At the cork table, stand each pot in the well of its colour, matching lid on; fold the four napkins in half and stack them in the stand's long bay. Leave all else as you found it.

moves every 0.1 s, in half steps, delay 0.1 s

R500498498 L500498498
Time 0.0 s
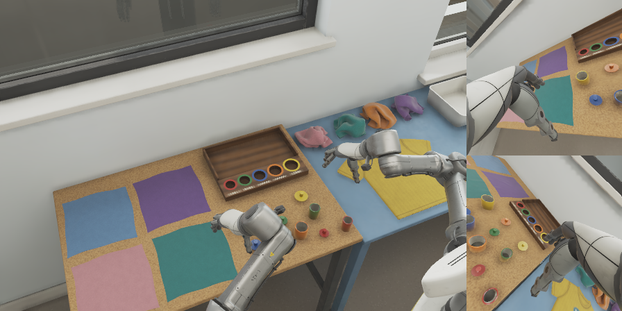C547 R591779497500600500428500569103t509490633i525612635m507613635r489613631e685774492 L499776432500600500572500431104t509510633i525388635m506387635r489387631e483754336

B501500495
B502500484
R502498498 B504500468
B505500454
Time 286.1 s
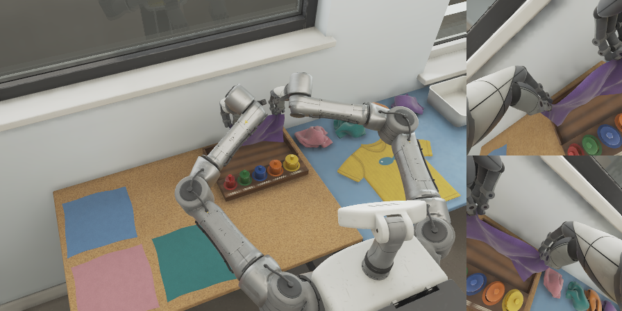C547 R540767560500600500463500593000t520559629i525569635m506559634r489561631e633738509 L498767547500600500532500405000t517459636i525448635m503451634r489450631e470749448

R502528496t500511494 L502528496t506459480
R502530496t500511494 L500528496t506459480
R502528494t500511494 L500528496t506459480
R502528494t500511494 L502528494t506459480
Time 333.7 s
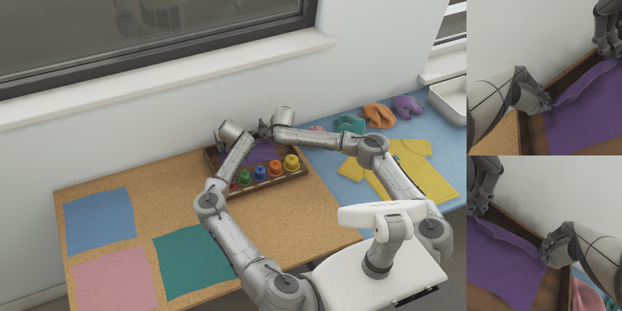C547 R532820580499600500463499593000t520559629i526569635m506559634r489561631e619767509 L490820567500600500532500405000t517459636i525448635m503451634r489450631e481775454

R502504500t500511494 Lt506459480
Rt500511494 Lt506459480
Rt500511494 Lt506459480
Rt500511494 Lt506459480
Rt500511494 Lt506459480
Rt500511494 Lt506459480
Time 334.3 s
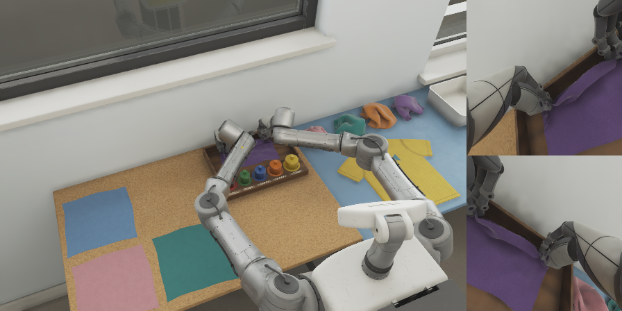C547 R532821581499600501463499593000t520559629i526569635m506559634r489561631e619768509 L490821567500600500532501405000t517459636i525448635m503451634r489450631e482776455

Rt500511494 Lt506459480
Rt500511494 L502498496t506459480
Rt500511494 Lt506459480
Rt500511494 Lt506459480
Rt500511494 Lt506459480
Rt500511494 Lt506459480
Rt500511494 Lt506459480
Rt500511494 Lt506459480
Rt500511494 Lt506459480
Rt500511494 Lt506459480
Rt500511494 Lt506459480
Rt500511494 Lt506459480
Rt500511494 Lt506459480
Rt500511494 Lt506459480
Rt500511494 Lt506459480
Rt500511494 Lt506459480
Rt500511494 Lt506459480
Rt500511494 Lt506459480
Rt500511494 Lt506459480
Rt500511494 Lt506459480
Rt500511494 Lt506459480
Rt500511494 Lt506459480
Rt500511494 Lt506459480
Rt500511494 Lt506459480
Rt500511494 Lt506459480
Rt500511494 Lt506459480
Rt500511494 Lt506459480
Rt500511494 Lt506459480
Rt500511494 Lt506459480
Rt500511494 Lt506459480
Rt500511494 Lt506459480
Rt500511494 Lt506459480
Rt500511494 Lt506459480
Rt500511494 Lt506459480
Rt500511494 Lt506459480
Rt500511494 Lt506459480
Rt500511494 Lt506459480
Rt500511494 Lt506459480
Rt500511494 Lt506459480
Rt500511494 Lt506459480
Rt500511494 Lt506459480
Rt500511494 Lt506459480
Rt500511494 Lt506459480
Rt500511494 Lt506459480
Rt500511494 Lt506459480
Rt500511494 Lt506459480
Rt500511494 Lt506459480
Rt500511494 Lt506459480
Rt500511494 Lt506459480
Rt500511494 Lt506459480
Rt500511494 Lt506459480
Rt500511494 Lt506459480
Rt500511494 Lt506459480
Rt500511494 Lt506459480
Rt500511494 Lt506459480
Rt500511494 Lt506459480
Rt500511494 Lt506459480
Rt500511494 Lt506459480
Rt500511494 Lt506459480
Rt500511494 Lt506459480
Rt500511494 Lt506459480
Rt500511494 Lt506459480
Rt500511494 Lt506459480
Rt500511494 Lt506459480
Rt500511494 Lt506459480
Rt500511494 Lt506459480
Rt500511494 Lt506459480
Rt500511494 Lt506459480
Rt500511494 Lt506459480
Rt500511494 Lt506459480
Rt500511494 Lt506459480
Rt500511494 Lt506459480
Rt500511494 Lt506459480
Rt500511494 Lt506459480
Rt500511494 Lt506459480
Rt500511494 Lt506459480
Rt500511494 Lt506459480
Rt500511494 Lt506459480
Rt500511494 Lt506459480
Rt500511494 Lt506459480
Rt500511494 Lt506459480
Rt500511494 Lt506459480
Rt500511494 Lt506459480
Rt500511494 Lt506459480
Rt500511494 Lt506459480
Rt500511494 Lt506459480
Rt500511494 Lt506459480
Rt500511494 Lt506459480
Rt500511494 Lt506459480
Rt500511494 Lt506459480
Rt500511494 Lt506459480
Rt500511494 Lt506459480
Rt500511494 Lt506459480
Rt500511494 Lt506459480
Rt500511494 Lt506459480
Rt500511494 Lt506459480
Rt500511494 Lt506459480
Rt500511494 Lt506459480
Rt500511494 Lt506459480
Rt500511494 Lt506459480
Rt500511494 Lt506459480
Rt500511494 Lt506459480
Rt500511494 Lt506459480
Rt500511494 Lt506459480
Rt500511494 Lt506459480
Rt500511494 Lt506459480
Rt500511494 Lt506459480
Rt500511494 Lt506459480
Rt500511494 Lt506459480
Rt500511494 Lt506459480
Rt500511494 Lt506459480
Rt500511494 Lt506459480
Rt500511494 Lt506459480
Rt500511494 Lt506459480
Rt500511494 Lt506459480
R500496496t500511494 L502494496t506459480
R502490496t500511494 L502490496t506459480
R502484494t500511494 L502484494t506459480
R504478492t500511494 L504478492t506459480
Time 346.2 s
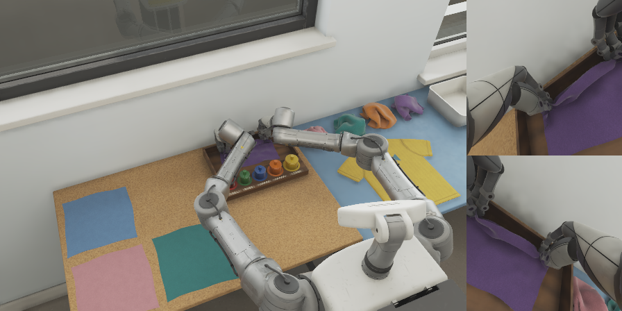C547 R532820580499600501463499593000t520559629i526569635m506559634r489561631e619768509 L490820567500600500532501405000t517459636i525448635m503451634r489450631e481775455

R506470492t500511494 L504470492t506459480
R506462490498500498500t500511494e498474500 L504462490498500498500t506459480
R506456488t500511494 L504456488t506459480e498474502
R508452488t500511494 L504454486t506459480e494472498
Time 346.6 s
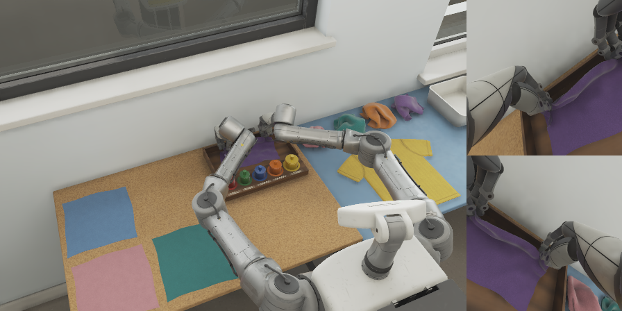C547 R533813579500600500463500593000t520559629i526569635m506559634r489561631e621762510 L491813566500600500532500405000t517459636i525448635m503451634r489450631e479771454

R508452484t500511494 L506454484t506459480
R508456482t500511494 L508454482t506459480
R510456480t500511494 L508454480t506459480
R507456476t500511494 L509456478t506459480
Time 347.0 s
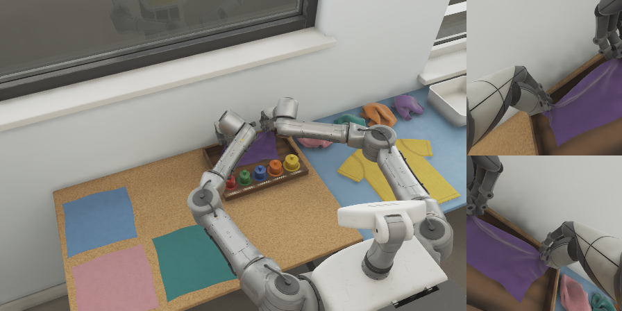C547 R534805576500600500463500593000t520559629i526569635m506559634r489561631e624758510 L492805563500600500532500405000t517459636i525448635m503451634r489450631e477767453

R509456476t500511494 L509458476t506459480
R511460474t500511494 L511460474t506459480
R511464472t500511494 L511462472t506459480
R513466470t500511494 L513466468t506459480
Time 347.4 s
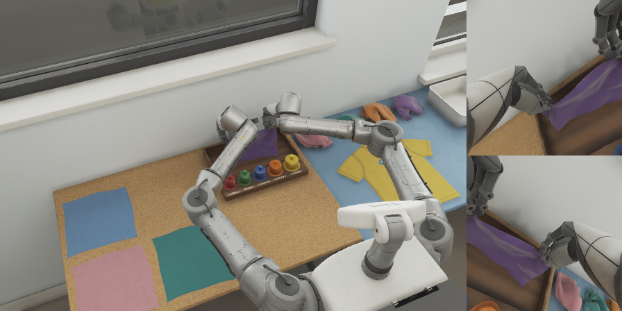C547 R536796571500600500463500593000t520559629i526569635m506559634r489561631e628754511 L494796558500600500532500405000t517459636i525448635m503451634r489450631e473764451

R513468466t500511494 L513470466t506459480
R515472464t500511494 L513474462t506459480
R515478462t500511494 L517478462t506459480
R517484460t500511494 L517484460t506459480e484494486
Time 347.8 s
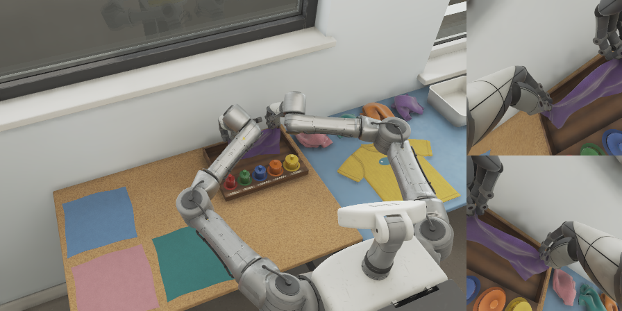C547 R539790564500600500463500593000t520559629i526569635m506559634r489561631e633751511 L496790551500600500532500405000t517459636i525448635m503451634r489450631e469762447

R517492458t500511494 L517490460t506459480e484494486
R517496460t500511494 L515496460t506459480
R515500464t500511494e518496500 L515500464t506459480
R513500470t500511494 L511500468t506459480
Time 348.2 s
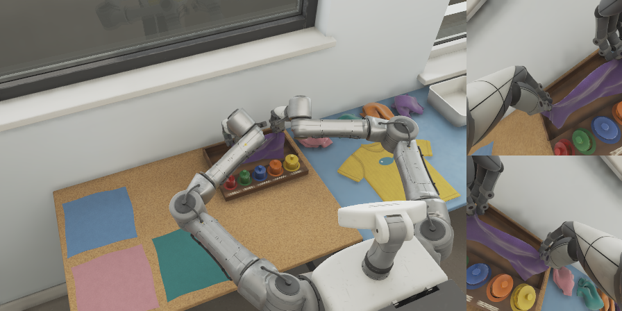C547 R542788556500600500463500593000t520559629i526569635m506559634r489561631e639750511 L500788543500600500532500405000t517459636i525448635m503451634r489450631e464762444

R509500476t500511494 L509502476t506459480
R508500484t500511494 L508500484t506459480
R506500490t500511494 L504498490t506459480
Rt500511494 Lt506459480
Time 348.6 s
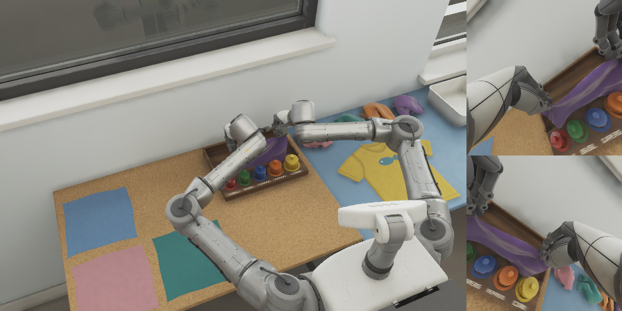C547 R544788551500600500463500593000t520559629i526569635m506559634r489561631e642749511 L502788538500600500532500405000t517459636i525448635m503451634r489450631e462762441

Rt500511494 Lt506459480
Rt500511494 Lt506459480
Rt500511494 L502498498t506459480
Rt500511494 Lt506459480
Rt500511494 Lt506459480
Rt500511494 Lt506459480
Rt500511494 Lt506459480
Rt500511494 Lt506459480
Rt500511494 Lt506459480
Rt500511494 Lt506459480
Rt500511494 Lt506459480
Rt500511494 Lt506459480
Rt500511494 Lt506459480
Rt500511494 Lt506459480
Rt500511494 Lt506459480
Rt500511494 Lt506459480
Rt500511494 Lt506459480
Rt500511494 Lt506459480
Rt500511494 Lt506459480
Rt500511494 Lt506459480
Rt500511494 Lt506459480
Rt500511494 Lt506459480
Rt500511494 Lt506459480
Rt500511494 Lt506459480
Rt500511494 Lt506459480
Rt500511494 Lt506459480
Rt500511494 Lt506459480
Rt500511494 Lt506459480
Rt500511494 Lt506459480
Rt500511494 Lt506459480
Rt500511494 Lt506459480
Rt500511494 Lt506459480
Rt500511494 Lt506459480
Rt500511494 Lt506459480
Rt500511494 Lt506459480
Rt500511494 Lt506459480
Rt500511494 Lt506459480
Rt500511494 Lt506459480
Rt500511494 Lt506459480
Rt500511494 Lt506459480
Rt500511494 Lt506459480
Rt500511494 Lt506459480
Rt500511494 Lt506459480
Rt500511494 Lt506459480
Rt500511494 Lt506459480
Rt500511494 Lt506459480
Rt500511494 Lt506459480
Rt500511494 Lt506459480
Rt500511494 Lt506459480
Rt500511494 Lt506459480
Rt500511494 Lt506459480
Rt500511494 Lt506459480
Rt500511494 Lt506459480
Rt500511494 Lt506459480
Rt500511494 Lt506459480
Rt500511494 Lt506459480
Rt500511494 Lt506459480
Rt500511494 Lt506459480
Rt500511494 Lt506459480
Rt500511494 Lt506459480
Rt500511494 Lt506459480
Rt500511494 Lt506459480
Rt500511494 Lt506459480
R500500498t500511494 L500500498t506459480
R500502498t500511494 L500502498t506459480
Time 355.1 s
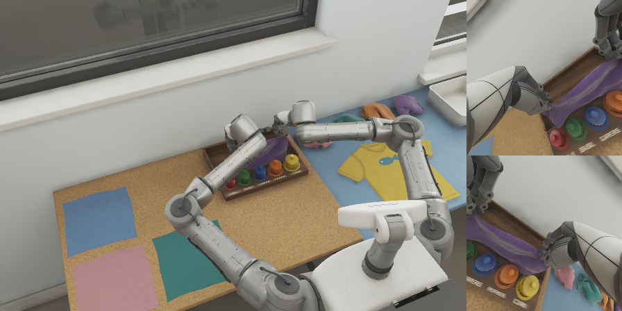C547 R544788550500600500463500593000t520559629i526569635m506559634r489561631e642749511 L502788537500600500532499405000t517459636i525448635m503451634r489450631e462762441

R500506498t500511494 L500506498t506459480
R500510500t500511494 L500510500t506459480
R500516500t500511494 L500516502t506459480
R500520500t500511494 L500518504t506459480
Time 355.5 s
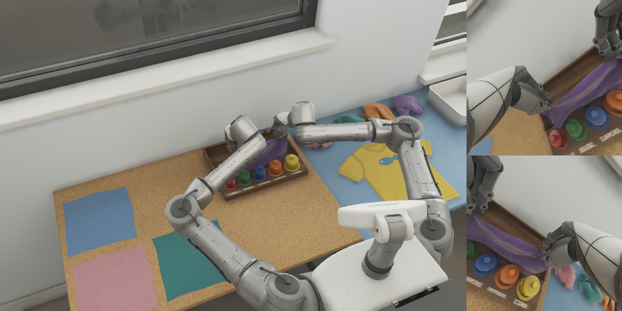C547 R544790551500600500463500593000t520559629i526569635m506559634r489561631e642750511 L502790537500600500532500405000t517459636i525448635m503451634r489450631e462763441

R500522502t500511494 L498518506t506459480
R498522506t500511494 L496518510502500502500t506459480
R496522508t500511494 L494518514t506459480
R494520510t500511494 L492516516t506459480
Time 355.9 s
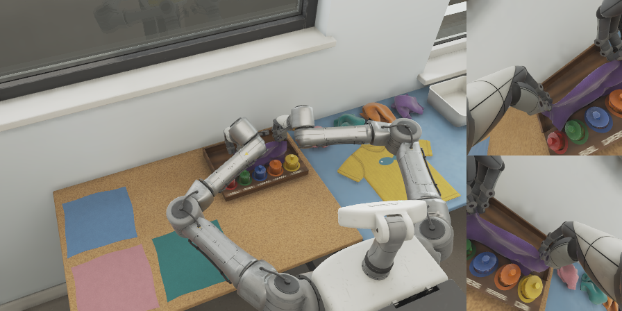C547 R544795552500600500463500593000t520559629i526569635m506559634r489561631e642753511 L501794539500600500532500405000t517459636i525448635m503451634r489450631e462766442

R494518512t500511494 L492516516t506459480
R494518514t500511494 L492514516t506459480
R494516516t500511494 L494514516t506459480
R494516516t500511494 L494514516t506459480
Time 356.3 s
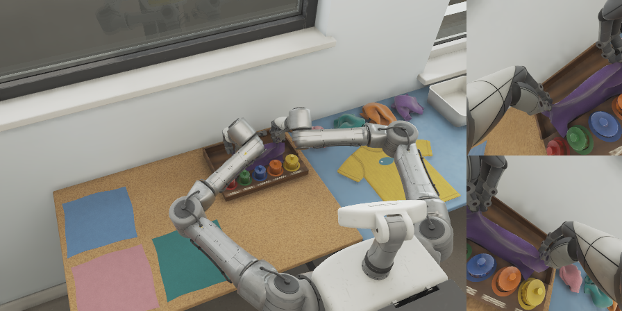C547 R542800555500600499463501593000t520559629i526569635m506559634r489561631e640756511 L499798544500600500532500405000t517459636i525448635m503451634r489450631e464768443

R492516516t500511494 L492514518t506459480
R492514518t500511494 L492512518t506459480
R492514518t500511494 L492514516t506459480
R492514518t500511494 L494514516t506459480
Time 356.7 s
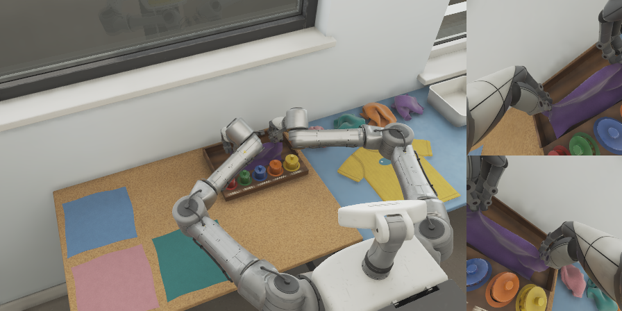C547 R541803559500600499463501593000t520559629i526569635m506559634r489561631e637758511 L498801548500600500532500405000t517459636i525448635m503451634r489450631e466769445

R492512518t500511494 L494514516t506459480
R492512518t500511494e482508498 L492514516t506459480
R494512518t500511494e482506500 L492514516t506459480
R492512516t500511494e482508498 L492514516t506459480e514504512
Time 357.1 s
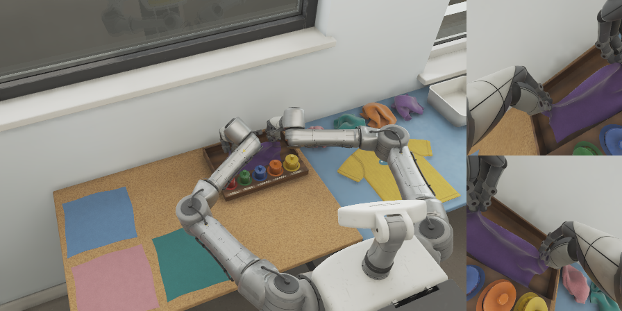C547 R539807563500600499463501593000t520559629i526569635m506559634r489561631e634760511 L496805552500600500532500405000t517459636i525448635m503451634r489450631e469770447

R492514518t500511494 L492514516t506459480
R492512518t500511494 L492512516t506459480
R494516516t500511494 L494516516t506459480
R492514518t500511494 L494516516t506459480
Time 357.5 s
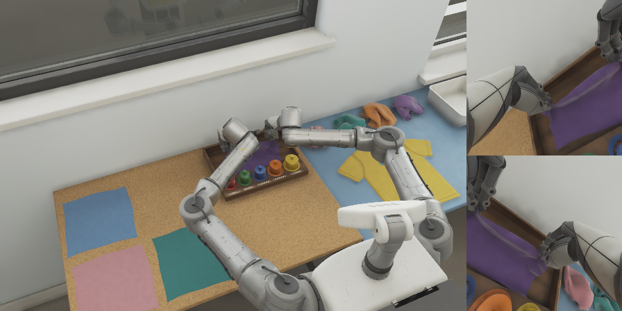C547 R537810568500600499463501593000t520559629i526569635m506559634r489561631e631761511 L494809556500600500532500405000t517459636i525448635m503451634r489450631e471771448

R492514518t500511494 L494516516t506459480
R492512518t500511494 L492516514t506459480
R492514516t500511494 L494516514t506459480
R494514516t500511494 L494516514t506459480
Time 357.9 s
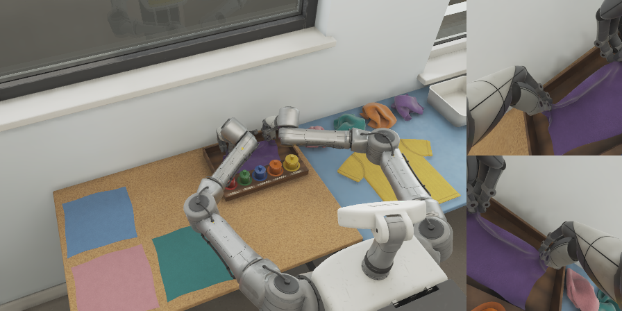C547 R535814572500600499463501593000t520559629i526569635m506559634r489561631e627764511 L493813560500600500532500405000t517459636i525448635m503451634r489450631e474773450

R492514516t500511494 L494516514t506459480
R492516516t500511494 L494516514t506459480
R494516516t500511494 L494516514t506459480
R494514516t500511494 L494516512t506459480
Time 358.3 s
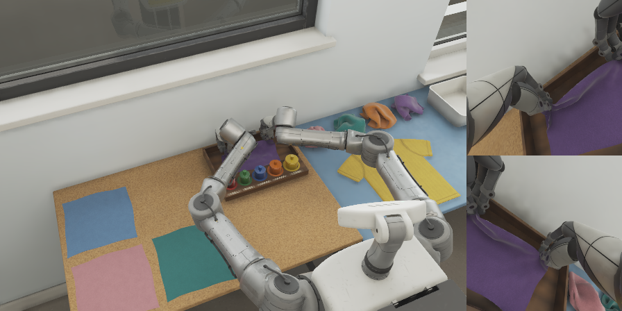C547 R533817576500600499463501593000t520559629i526569635m506559634r489561631e622766510 L491817564500600500532500405000t517459636i525448635m503451634r489450631e478774453

R496512514t500511494 L496514510t506459480
R496510510t500511494 L496510508t506459480
R496506506t500511494 L498506506t506459480
R498504504t500511494 L500504502t506459480
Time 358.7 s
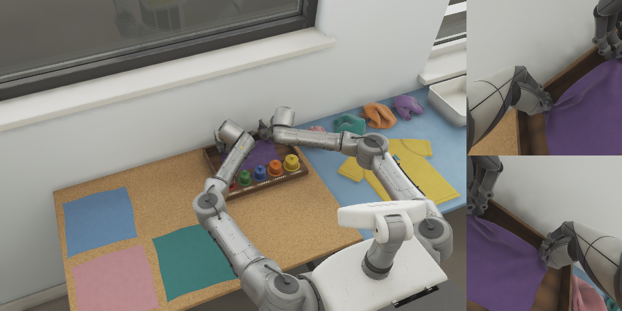C547 R532821580500600499463501593000t520559629i526569635m506559634r489561631e619768509 L490820567500600500532500405000t517459636i525448635m503451634r489450631e481775454

Rt500511494 L500502500t506459480
Rt500511494 Lt506459480
Rt500511494 Lt506459480
Rt500511494 Lt506459480
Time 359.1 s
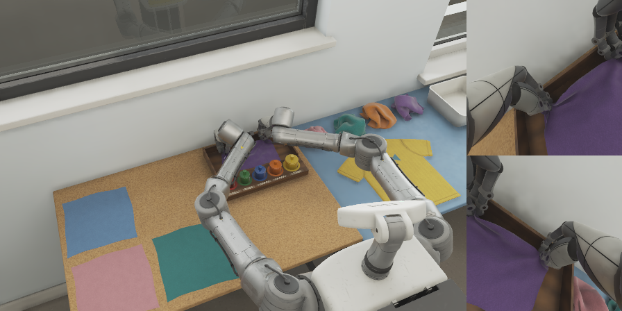C547 R532821581500600500463500593000t520559629i526569635m506559634r489561631e618768509 L490821568500600500532500405000t517459636i525448635m503451634r489450631e482775455

Rt500511494 Lt506459480
Rt500511494 Lt506459480
Rt500511494 Lt506459480
Rt500511494 Lt506459480
Rt500511494 Lt506459480
Rt500511494 Lt506459480
Rt500511494 Lt506459480
Rt500511494 Lt506459480
Rt500511494 Lt506459480
Rt500511494 Lt506459480
Rt500511494 Lt506459480
Rt500511494 Lt506459480
Rt500511494 Lt506459480
Rt500511494 Lt506459480
Rt500511494 Lt506459480
Rt500511494 Lt506459480
Rt500511494 Lt506459480
Rt500511494 Lt506459480
Rt500511494 Lt506459480
Rt500511494 Lt506459480
Rt500511494 Lt506459480
Rt500511494 Lt506459480
Rt500511494 Lt506459480
Rt500511494 Lt506459480
Rt500511494 Lt506459480
Rt500511494 Lt506459480
Rt500511494 Lt506459480
Rt500511494 Lt506459480
Rt500511494 Lt506459480
Rt500511494 Lt506459480
Rt500511494 Lt506459480
Rt500511494 Lt506459480
Rt500511494 Lt506459480
Rt500511494 Lt506459480
Rt500511494 Lt506459480
Rt500511494 Lt506459480
Rt500511494 Lt506459480
Rt500511494 Lt506459480
Rt500511494 Lt506459480
Rt500511494 Lt506459480
Rt500511494 Lt506459480
Rt500511494 Lt506459480
Rt500511494 Lt506459480
Rt500511494 Lt506459480
Rt500511494 Lt506459480
Rt500511494 Lt506459480
Rt500511494 Lt506459480
Rt500511494 Lt506459480
Rt500511494 Lt506459480
Rt500511494 Lt506459480
Rt500511494 Lt506459480
Rt500511494 Lt506459480
Rt500511494 Lt506459480
Rt500511494 Lt506459480
Rt500511494 Lt506459480
Rt500511494 Lt506459480
Rt500511494 Lt506459480
Rt500511494 Lt506459480
Rt500511494 Lt506459480
Rt500511494 Lt506459480
Rt500511494 Lt506459480
Rt500511494 Lt506459480
Rt500511494 Lt506459480
Rt500511494 Lt506459480
Rt500511494 Lt506459480
Rt500511494 Lt506459480
Rt500511494 Lt506459480
Rt500511494 Lt506459480
Rt500511494 Lt506459480
Rt500511494 Lt506459480
Rt500511494 Lt506459480
Rt500511494 Lt506459480
Rt500511494 Lt506459480
Rt500511494 Lt506459480
Rt500511494 Lt506459480
Rt500511494 Lt506459480
Rt500511494 Lt506459480
Rt500511494 Lt506459480
Rt500511494 Lt506459480
Rt500511494 Lt506459480
Rt500511494 Lt506459480
Rt500511494 Lt506459480
Rt500511494 Lt506459480
Rt500511494 Lt506459480
Rt500511494 Lt506459480
Rt500511494 Lt506459480
Rt500511494 Lt506459480
Rt500511494 Lt506459480
Rt500511494 Lt506459480
Rt500511494 Lt506459480
Rt500511494 Lt506459480
Rt500511494 Lt506459480
Rt500511494 Lt506459480
Rt500511494 Lt506459480
Rt500511494 Lt506459480
Rt500511494 Lt506459480
Rt500511494 Lt506459480
Rt500511494 Lt506459480
Rt500511494 Lt506459480
Rt500511494 Lt506459480
Rt500511494 Lt506459480
Rt500511494 Lt506459480
Rt500511494 Lt506459480
Rt500511494 Lt506459480
Rt500511494 Lt506459480
Rt500511494 Lt506459480
Rt500511494 Lt506459480
Rt500511494 Lt506459480
Rt500511494 Lt506459480
Rt500511494 Lt506459480
Rt500511494 Lt506459480
Rt500511495 Lt506459480
Rt499504498i498489497m500499499r500503500 L502498496t504467485i496514493m502503497r500495501
Rt496487503i499497499m501507500r500508500 L504496494t501488494i499498499m502493500r500484503
Rt495472505i499503500m501513501r500510500 L504496492t499507498i500491499m502483502r500484501
R502496498t495470505i500506501m501514502r500510500 L504496490t498511499i502483501m501484502
